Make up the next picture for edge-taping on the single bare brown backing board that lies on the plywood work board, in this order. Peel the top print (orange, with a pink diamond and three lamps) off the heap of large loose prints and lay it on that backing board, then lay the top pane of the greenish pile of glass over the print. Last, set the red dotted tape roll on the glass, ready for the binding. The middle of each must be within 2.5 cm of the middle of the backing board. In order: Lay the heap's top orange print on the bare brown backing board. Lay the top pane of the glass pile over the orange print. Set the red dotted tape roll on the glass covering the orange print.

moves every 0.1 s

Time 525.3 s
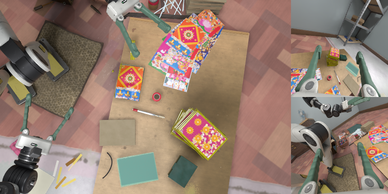C582 R419689273526514595588536470124e340626190 L506669317565517426429478433124e432597420

hold
R500503500 L500503500
R500510500e502506494 L500510500e502508499
R500518500e502514490 L500518500e503514498
R500524500e503519490 L500524500e503519497
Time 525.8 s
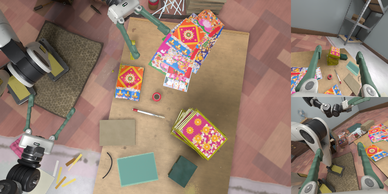C582 R419693274526514596588536471124e341629188 L505673317565518426429478433124e432601419

R500524500e504518493 L500525500e503520496
R500522500e504517494 L500522500e502519496
R500520499e503516494 L501520499e502517497
R500519499e503514494 L500519499e502516497
R500516500e502512494 L500515500e502513498
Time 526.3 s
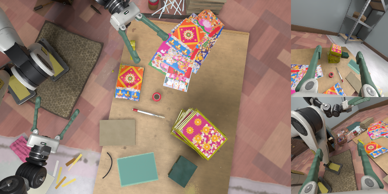C582 R419705273526514596588536471124e343638185 L506685317565518426429478433124e434611417

R500509501e502507495 L500508501e502507500
L500503500
hold
hold
L500500500
R500500499 L500500500500500500460
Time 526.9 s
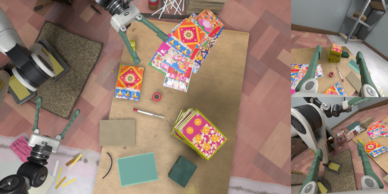C582 R419707273526514595588536470124e344640184 L506687317565517426429478433124e434613417

R496500496 L502503502501499501460
R490500490 L506507504502497503460
R483500483 L510513506503495505460
R477500477 L514518508504494506460
R471500472 L519525511506492508460
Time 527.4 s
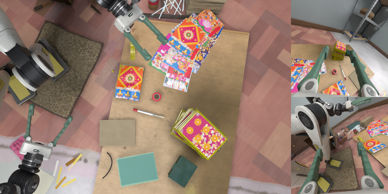C582 R411707265526514595588536470124e338637179 L510693320568526432436476427070e434614416

R466501468 L523530513507490510460
R465501467 L525533515508488511462
R466500467 L526533515508488512500
R471500472 L525534516508488512500
R477500478 L525534516509488512500
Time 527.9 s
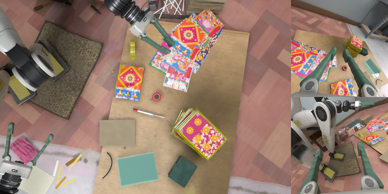C582 R394707249527514595588536470124e326630171 L524711328573548452458476412024e438620413

R484500485 L525534516509488513500
R489500490 L526533516508488512500
L525533516508488512500
L524533516509488512500
R500500500 L525533516509488512500
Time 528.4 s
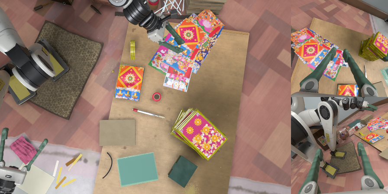C582 R390707246526514595588536470124e324628169 L536727335569567474480483404024e447628406

L524533515508488513500
L524533515508488513500
L524533516508488512500
L521533514508489512500e521521471
L517533512508489511500e519522467
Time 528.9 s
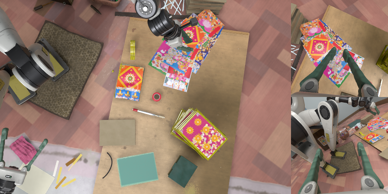C582 R390707245526514595588536470124e324628169 L549745343556583498504495400024e460638394

L512534508505493508500e515520469
L508536505
L503536502
L501534500
L500526500
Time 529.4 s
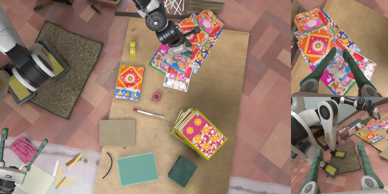C582 R390707245526514595588536470124e324628169 L553765346549587505510500401024e466647380

L500517500
L499508500
hold
hold
L499509501
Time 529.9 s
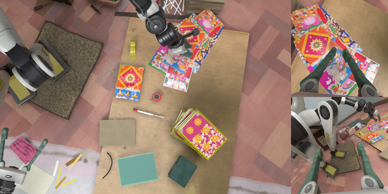C582 R390707245526514595588536470124e324628169 L552769346550587505510500401024e467648376

L498516501
L498518500
L499514501
L500508500
hold
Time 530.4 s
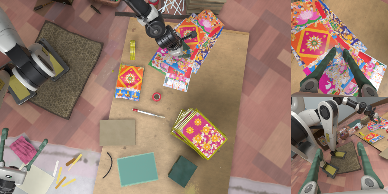C582 R390707245526514595588536470124e324628169 L552776346550587505510500401024e468651370

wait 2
L500501500
L500502500
L500504500
L499505500
L499505500500500500500
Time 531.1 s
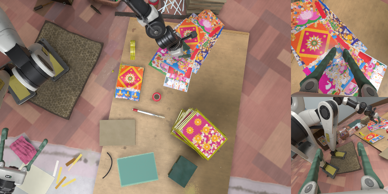C582 R390707245526514595588536470124e324628169 L552776346550587505510500401024e468651369

hold
hold
L499505500500500500490
L499506500500500500490
L499506500499500500490
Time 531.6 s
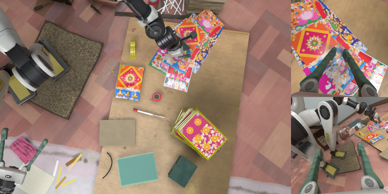C582 R390707245526514595588536470124e324628169 L552776346550586506511501401024e468651369

L499507500
L499506499499500501491
L498505499500500501493
L498504500500500500500
L498503500500500500495
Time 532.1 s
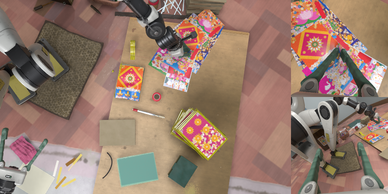C582 R390707245526514595588536470124e324628169 L552776346550586505511500401005e469652369

hold
hold
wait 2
L498503501
L498500501
L499492502
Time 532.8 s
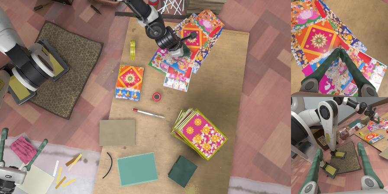C582 R390707245526514595588536470124e324628169 L552776346550587505511500401001e468651369

L500481503
L501471504
L501465506
L502460507e493482533
L502455507e493480533
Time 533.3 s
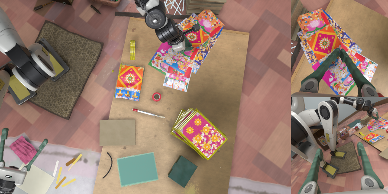C582 R390707245526514595588536470124e324628169 L552761349550587505511500401001e466644383

L501450506e493478533
L497448501500501500500e493477531
L490449491500503500500e492479527
L484454481500505500500e492483521
L479461472500506500500e493489513
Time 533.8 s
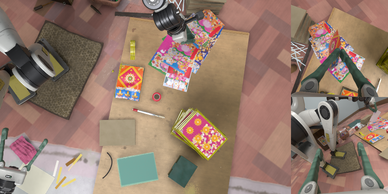C582 R390707245526514595588536470124e324628169 L548734346550587503506500400001e462633399

L474470465500507500500e494494507
L470480460500508500500
L467490457500509500500
L467497455500509500500
L466500455500509500500e506508491
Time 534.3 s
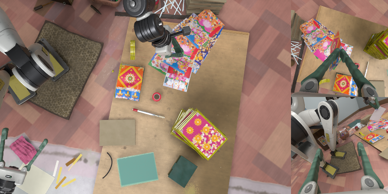C582 R390707245526514595588536470124e324628169 L533725325550586496492501400001e462632400

L466501456499509501500
L466501456499509501500
L466502455500509500500
L466502456500509500500e517513477
L466501456500509500500e514516473
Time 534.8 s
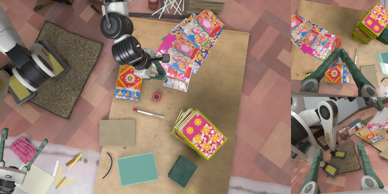C582 R390707245526514595588536470124e324628169 L515725302549587488476500403001e469638391

L465501455499509500500e513517469
L466501456500509500500e513518466
L466501456500509500500e509520461
L465501456500509501500
L465501456500509500500
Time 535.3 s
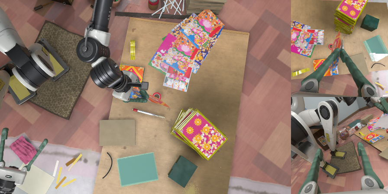C582 R390707245526514595588536470124e324628169 L498726280547586481462500408001e475648371

L465501456500509500500
L465501456500509500500
L465501456500509501500
L466504457500508501500e497511456
L466510460500507500500e491510460
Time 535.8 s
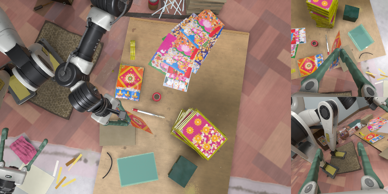C582 R390707245526514595588536470124e324628169 L478727255542586473446500416001e474656347

L467517464500506500500
L467524470
L469529475
L472532479
L475533481
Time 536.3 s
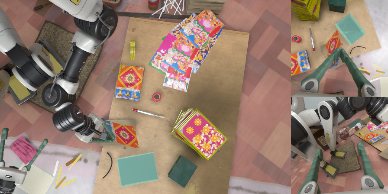C582 R390707245526514595588536470124e324628169 L463738240541586471442500418001e459662332

L478534483
L481533486
L484532489
L487530492
L491526494
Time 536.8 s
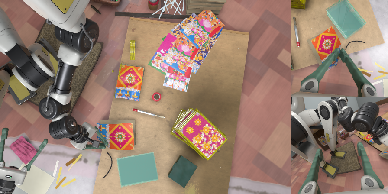C582 R390707245526514595588536470124e324628169 L452758232541586471442500418001e445663323

L493524495
L495523496
L496522497
L497519498
L497513498
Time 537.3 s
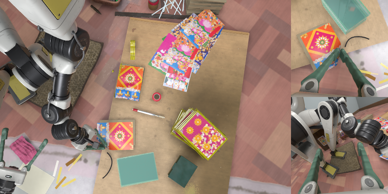C582 R390707245526514595588536470124e324628169 L450769230541586471442500418001e439663316

L499506499
hold
hold
hold
L501500503
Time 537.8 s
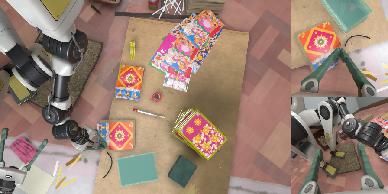C582 R390707245526514595588536470124e324628169 L449771230541586471442500418001e438663315

L503500506
L504500507
L503501507
hold
hold
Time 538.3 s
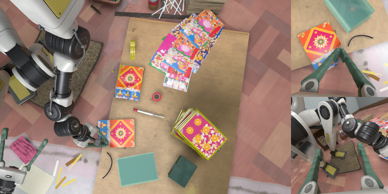C582 R390707245526514595588536470124e324628169 L451771233541586471442500418001e440663318

L500499500
hold
hold
L500501500500500500529
hold
hold
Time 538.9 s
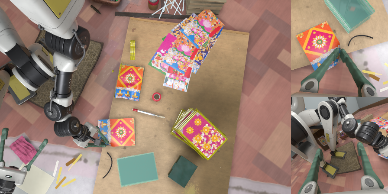C582 R390707245526514595588536470124e324628169 L451771233541586471442500418007e440663318

hold
hold
hold
hold
hold
L500491500499499501500
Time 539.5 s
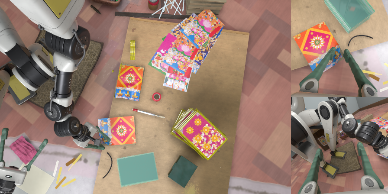C582 R390707245526514595588536470124e324628169 L451771232541586471442500418031e440663318

L500481500498498502469
L503474498497497504500e508502519
L507472494496495506500
L514478488493493508500
L519487483491491510500
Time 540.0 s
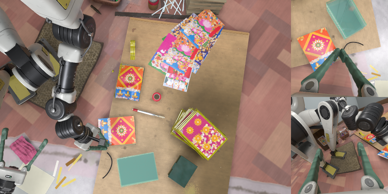C582 R390707245526514595588536470124e324628169 L455759229534588466451486414000e444664327

L524494479490490511500
L526496477489490512500
L527496477489490513500
L527496477489490513500
L526496476489490512500
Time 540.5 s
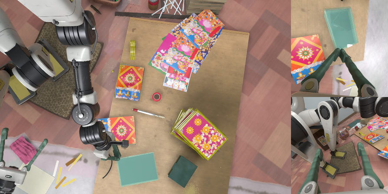C582 R390707245526514595588536470124e324628169 L469757217522587455474461412000e445664327

L527497477489490512500
L527496477489490512500e501499485
L527496477489490512500
L526496477490490512500
L526497478490490512500
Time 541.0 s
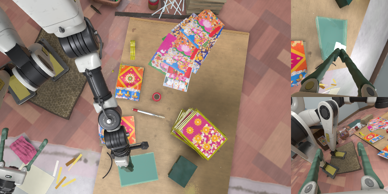C582 R390707245526514595588536470124e324628169 L483755204513580442501442419000e448663319

L521500481491491510500
L516507487493493507500
L509515492
L505522496499499501500
L502522499
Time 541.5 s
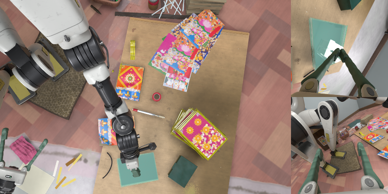C582 R390707245526514595588536470124e324628169 L489762199511576436513435425000e453660308

L501517501
L500509501
hold
hold
L500500500
L500502500
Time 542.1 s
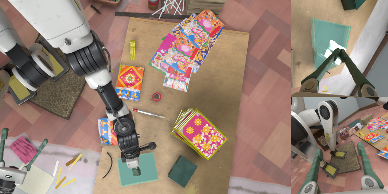C582 R390707245526514595588536470124e324628169 L489765199511576437513436425000e455658304

L500503500
L500504500
L500504500
L500504500
L500504500
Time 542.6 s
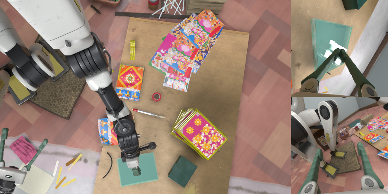C582 R390707245526514595588536470124e324628169 L489766199511576436513435425000e456657302

L500500500
hold
hold
hold
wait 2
L499501503500500501500
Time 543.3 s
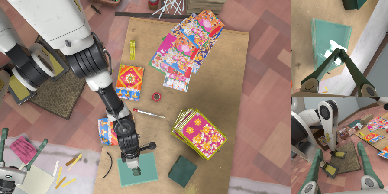C582 R390707245526514595588536470124e324628169 L489766199511576437513436425000e456658302

L499502506
L498502511
L498502514
L497502517
L497502517
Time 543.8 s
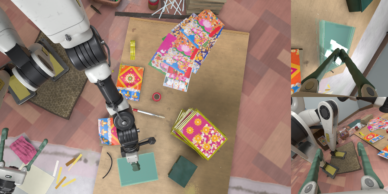C582 R390707245526514595588536470124e324628169 L488766205511577436513436425000e454660309

L497501515
L498501513
L499502508
hold
L500501501
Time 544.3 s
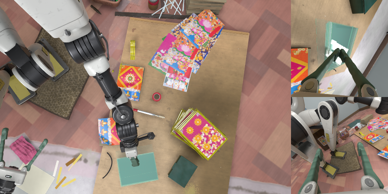C582 R390707245526514595588536470124e324628169 L487766209511576436513436425000e453661315

hold
hold
L499494502
L499486505500500500526
L498484513497500499500
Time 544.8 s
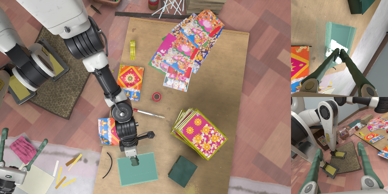C582 R390707245526514595588536470124e324628169 L487763211511576436513435425006e452662318

L497488522493500499500
L495493532490499499500
L494496536488499498500
L495501533489499498500e488500532
L497505525491500498500e492500519
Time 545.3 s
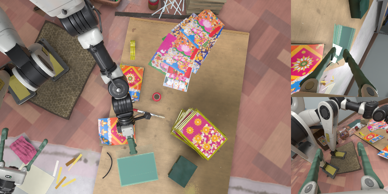C582 R390707245526514595588536470124e324628169 L484761227514564425512423437026e446664338

L498511514495500499500e499500504
L500516507
L500518500
L500516497500500500500
L501510493
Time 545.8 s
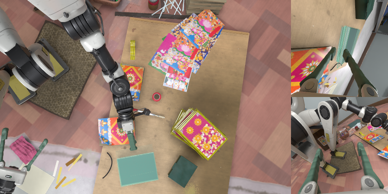C582 R390707245526514595588536470124e324628169 L484768229514562422511421440026e448664334

L502504490
L502501487
L502500487
L502500488
L502499489500500500500
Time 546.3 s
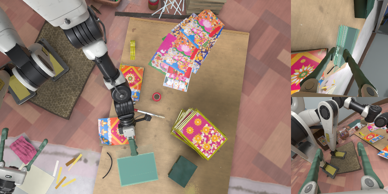C582 R390707245526514595588536470124e324628169 L485769223514562422511421439026e450663327

L501495492498500499500
L501490497495500499500
L500485499492500499500
L501481498490500498500
L500480498489500498500
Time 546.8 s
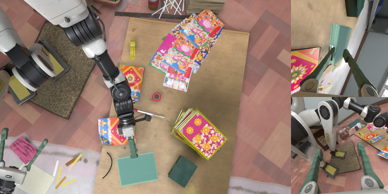C582 R390707245526514595588536470124e324628169 L486762221515551416509414449026e449663329

L501480499489500498500
L501484499491500498500
L500489499494500499500
L499494500
L500498500499500500500
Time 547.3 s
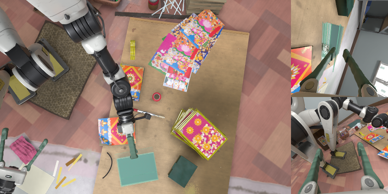C582 R390707245526514595588536470124e324628169 L486756220516541410508409459026e449664332

L500500500
L500500499499500500474
hold
hold
hold
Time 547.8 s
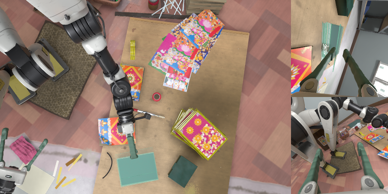C582 R390707245526514595588536470124e324628169 L486756220516541410508409460026e449663332

hold
hold
hold
hold
hold
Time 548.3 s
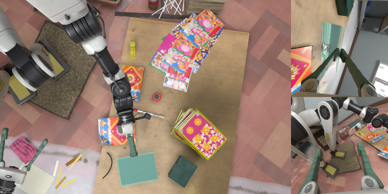C582 R390707245526514595588536470124e324628169 L486756220516541410508409460001e449663332

hold
hold
hold
L500491500
L500482501
L498474504
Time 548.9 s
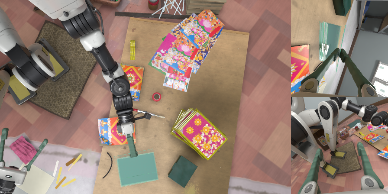C582 R390707245526514595588536470124e324628169 L486752220516541410508409460001e447664336

L494473508499501500500e484499526
L486483519498503499500
L478497530496504499500
L472507540495505500500
L470509542495506500500
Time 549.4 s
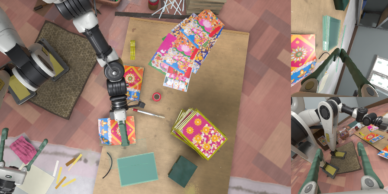C582 R390707245526514595588536470124e324628169 L476747235511537408505407463001e441662351

L469510543496507500500
L470511542496506499500
L474513537496505499500
L479515529497505500500
L487520517
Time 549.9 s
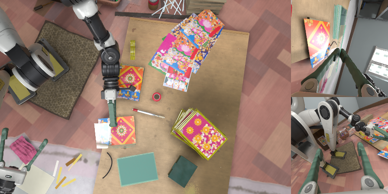C582 R390707245526514595588536470124e324628169 L463753253502532405501405468001e442660360

L495525508499501500500
L499524502
L500520500
L499516499
L500512499501500500518
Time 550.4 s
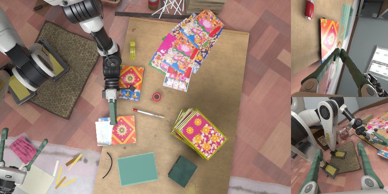C582 R390707245526514595588536470124e324628169 L461764255502530405501405470001e448662347

L500507500
hold
hold
hold
hold
hold
